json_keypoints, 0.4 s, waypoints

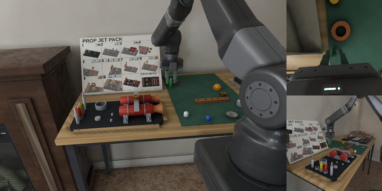R 660 68 842, 0 0 -100, 0 -100 0, 29. Camera -235 312 1229, 89 -9 -45, -13 -99 -4
{"arm": {"points": [659.7, 67.8, 961.9, 659.6, 92.7, 841.9, 659.5, 43.3, 841.9]}}

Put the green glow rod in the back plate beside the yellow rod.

{"arm": {"points": [659.7, 68.6, 962.1, 659.6, 79.0, 842.1, 659.5, 58.7, 842.1]}}
